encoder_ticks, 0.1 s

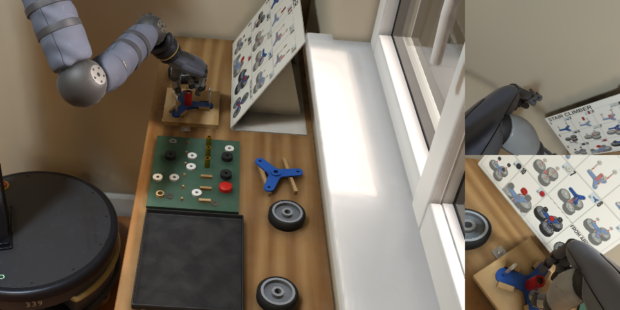R joints 20 43 -59 114 6 -65 62, 439 -158 816, 0 1 -100, 100 8 0, 18, tips 15 24 125, 15 70 126, 6 43 72, -10 40 65, -22 40 58. L joints 87 -7 -36 71 26 -115 41, 610 -23 1314, 0 0 -100, -100 0 0, 96, tips 15 12 123, 21 -106 124, 4 -106 125, -13 -107 122, -28 -104 102. Torso joints 783. Camera 111 -1605 1815, 24 74 -63, 97 -24 8
2270,2540,1373,3343,2115,1308,2757,18,15,24,125,15,70,126,6,43,72,-10,40,65,-22,40,58,3039,1972,1635,2860,2341,738,2515,96,15,12,123,21,-106,124,4,-106,125,-13,-107,122,-28,-104,102,783

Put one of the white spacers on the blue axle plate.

2278,2548,1380,3369,2131,1285,2751,17,15,24,125,15,69,125,6,44,73,-10,41,66,-21,40,59,3039,1972,1635,2860,2341,738,2515,96,15,12,123,21,-106,124,4,-106,125,-13,-107,122,-28,-104,102,783
